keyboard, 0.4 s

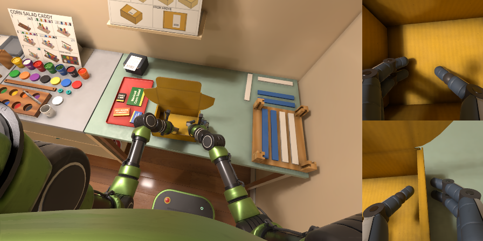R 91 847 431, 12 69 72, 99 -1 -15, 27, tips 0 -23 145, 12 21 147, -12 21 146. L -71 870 420, 6 89 46, 95 9 -31, 43, tips 0 29 144, 12 -32 146, -12 -31 146. Base. Camera 891, 0 89 46, 100 0 0

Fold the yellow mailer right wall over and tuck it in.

R> a3 r52 s2 k4 j1 z7 thumb 0 -3 1 index 0 4 0 middle 0 4 1 L> z6
